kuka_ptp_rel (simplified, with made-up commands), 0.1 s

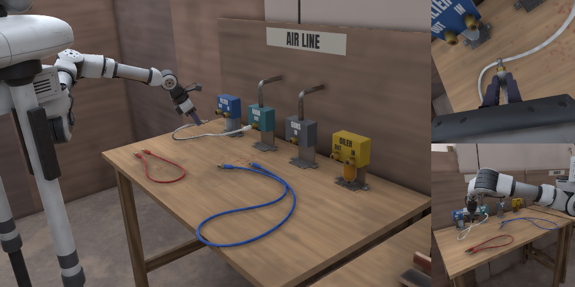R joints -48 109 111 89 79 41 -1, 899 25 116, 46 -19 -87, -58 -80 -13, 14. Torso joints 688. Camera -365 -1060 680, 73 58 -37, 60 -80 -8

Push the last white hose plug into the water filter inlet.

PTP_REL {A1 3.32, A2 -1.22, A3 0.26, A4 -4.07, A5 2.30, A6 2.38, A7 -5.39}
GRIP(0.5)
